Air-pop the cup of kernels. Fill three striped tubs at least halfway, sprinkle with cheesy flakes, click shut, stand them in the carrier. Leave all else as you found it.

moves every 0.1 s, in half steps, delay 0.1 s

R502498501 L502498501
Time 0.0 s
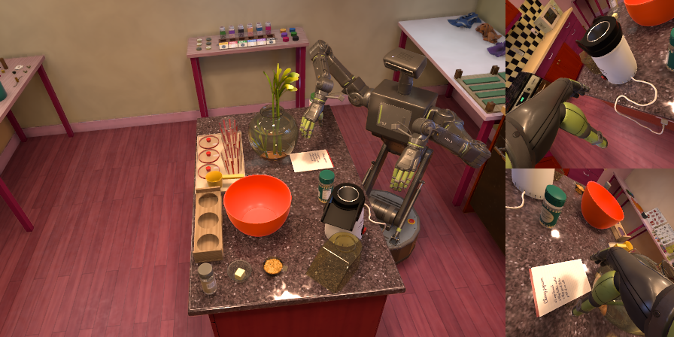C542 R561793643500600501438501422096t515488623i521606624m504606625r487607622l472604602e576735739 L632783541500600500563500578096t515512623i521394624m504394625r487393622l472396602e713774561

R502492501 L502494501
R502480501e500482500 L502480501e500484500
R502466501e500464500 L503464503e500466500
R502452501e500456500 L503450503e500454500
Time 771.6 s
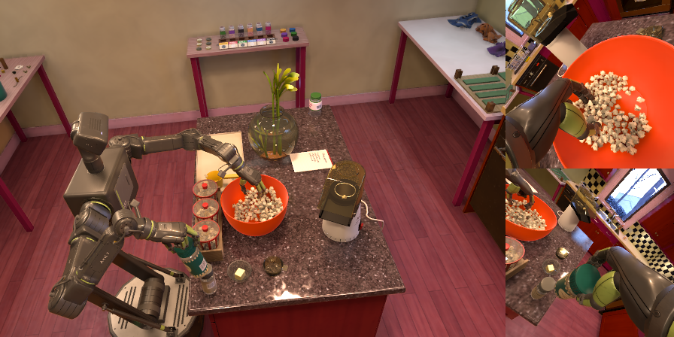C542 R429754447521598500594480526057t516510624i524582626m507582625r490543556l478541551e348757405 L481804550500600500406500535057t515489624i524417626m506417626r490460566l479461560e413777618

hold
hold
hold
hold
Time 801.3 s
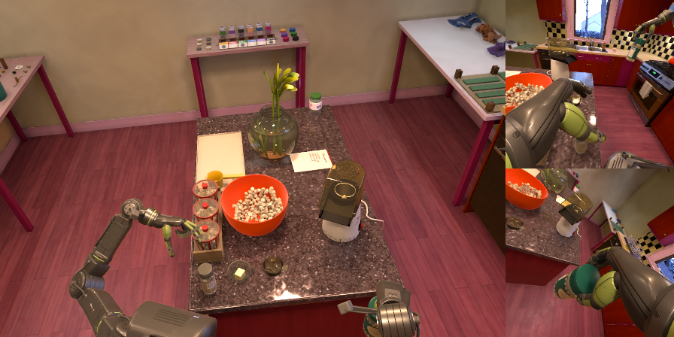C542 R568739378507599512527487595057t515510624i524582626m506581626r490543556l478541551e565746295 L429765454539568438409520464085t515504625i524404626m507404625r490460566l478461560e346781431

B505491506
B505491506
B504491506
B504491506
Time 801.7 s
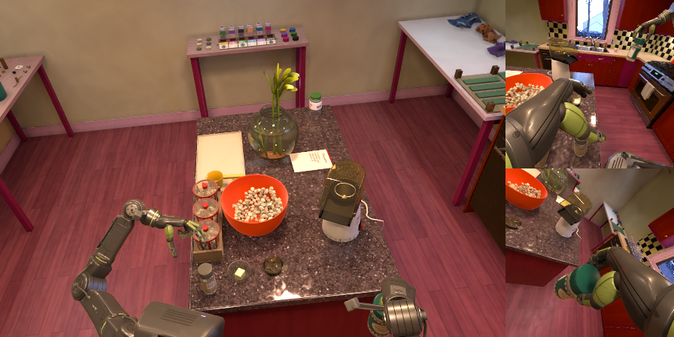C542 R572739380507599512526487596057t515510624i524582626m506581626r490543556l478541551e570746297 L431765454540568439410520462085t515504625i524404626m507404625r490460566l478461560e348781429

B504492506
B504493505
B503494504
B503495503
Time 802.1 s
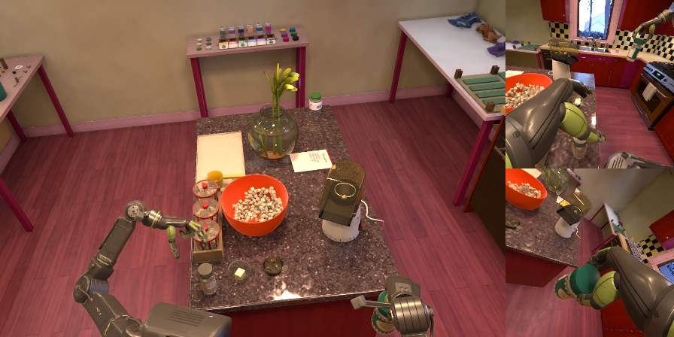C542 R575739382507599512524486596057t515510624i524582626m506581626r490543556l478541551e575746298 L433765453541568440410520461085t515504625i524404626m507404625r490460566l478461560e350781427

B502496503
hold
B500499501
B501499501
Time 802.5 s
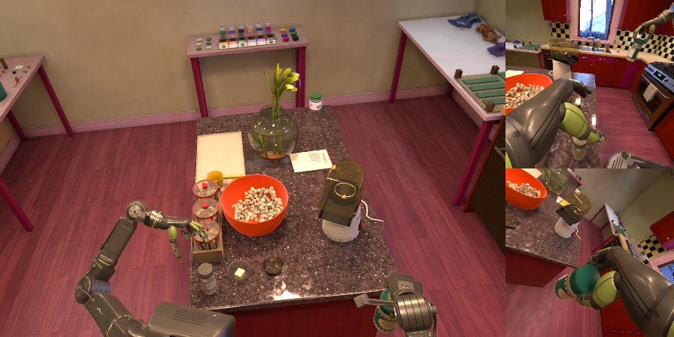C542 R576739383507599512523487596057t515510624i524582626m506581626r490543556l478541551e577746299 L434765453542568440410520460085t515504625i524404626m507404625r490460566l478461560e352781426

B501498501
B502497502
B502495503
B503494504
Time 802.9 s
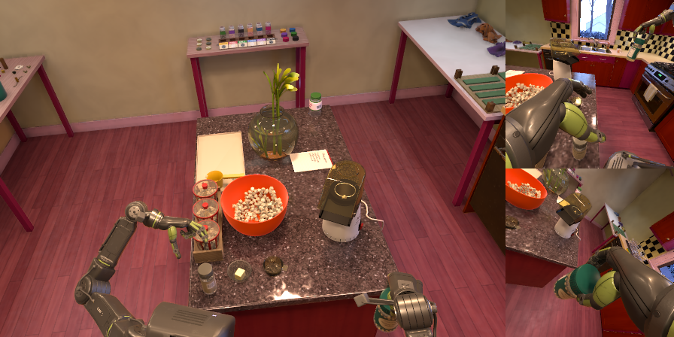C542 R576739383507599512523486596057t515510624i524582626m506581626r490543556l478541551e578746300 L434765453542568440411520460085t515504625i524404626m507404625r490460566l478461560e352781426

B504493505
B504492506
B504491506
B504491506
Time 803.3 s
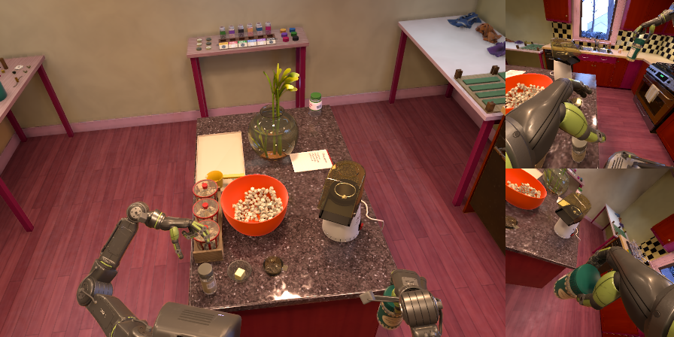C542 R580739385507599512521487597057t515510624i524582626m506581626r490543556l478541551e582746302 L436765453543568441411520458085t515504625i524404626m507404625r490460566l478461560e354781424

B505491506
B505491506
B505491506
B504492506
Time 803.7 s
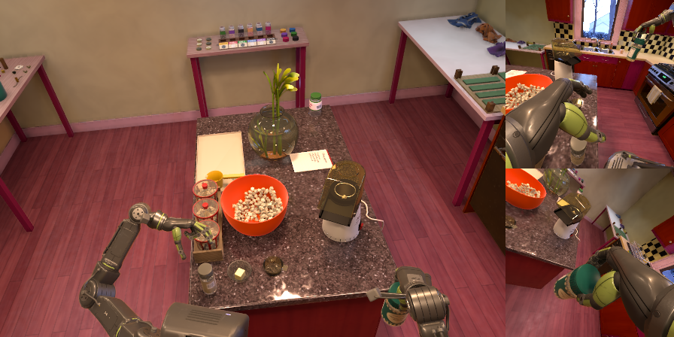C542 R583739387506599512520486597057t515510624i524582626m506581626r490543556l478541551e587746304 L439765452544568442412520457085t515504625i524404626m507404625r490460566l478461560e357781422

B504493505
B503494504
B503494504
B502495503
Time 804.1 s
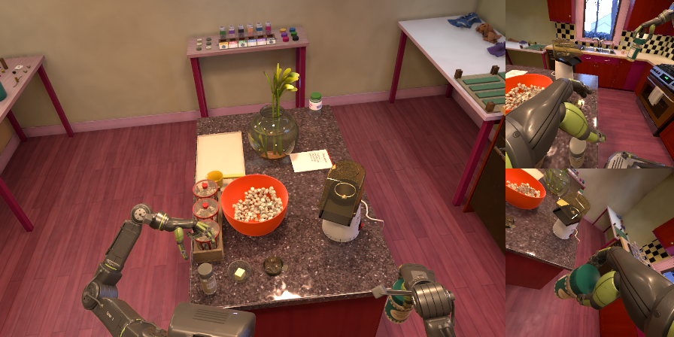C542 R586739389506599513518487597057t515510624i524582626m506581626r490543556l478541551e591746306 L440765452545568442413520455085t515504625i524404626m507404625r490460566l478461560e359781421

B502497502
hold
hold
B500499501
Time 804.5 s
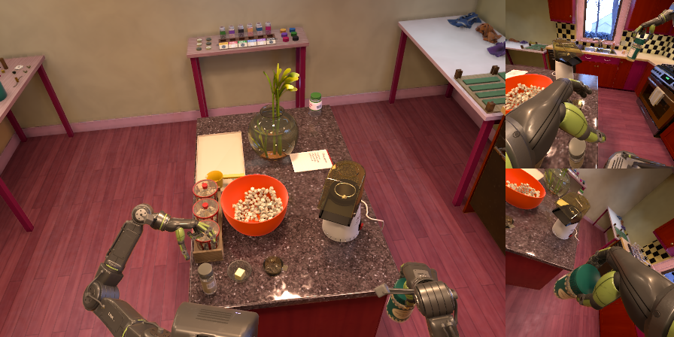C542 R587739390506599513518487597057t515510624i524582626m506581626r490543556l478541551e593746307 L441765452545568443413520455085t515504625i524404626m507404625r490460566l478461560e360781420

B501497502
B502495503
B503494504
B504494505
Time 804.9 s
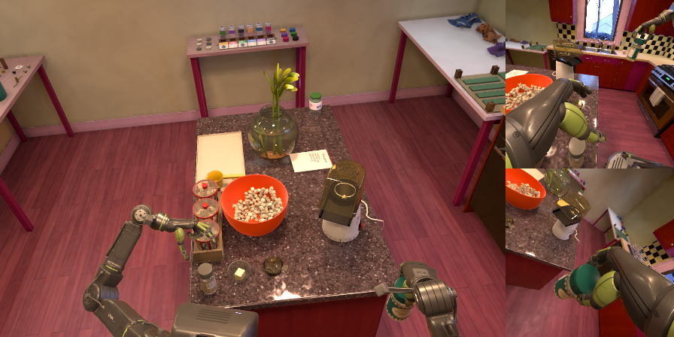C542 R587739391506599513517486598057t515510624i524582626m506581626r490543556l478541551e594746308 L441765452546568443413520454085t515504625i524404626m507404625r490460566l478461560e361781419

B504493505
B504492505
B504491506
B505491507
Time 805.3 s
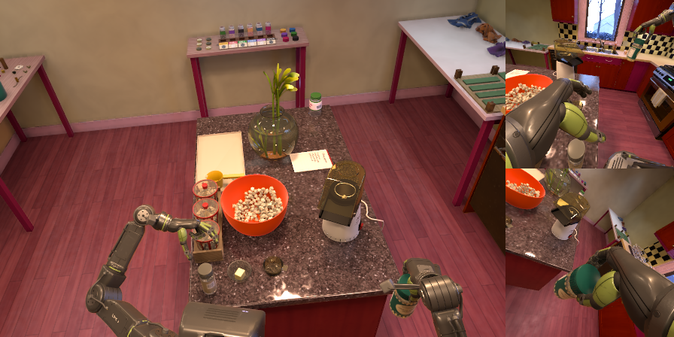C542 R591739393506599513515487598057t515510624i524582626m506581626r490543556l478541551e598746310 L444765452547568444414520453085t515504625i524404626m507404625r490460566l478461560e363781418

B505491507
B504491506
B504491505
B504492505
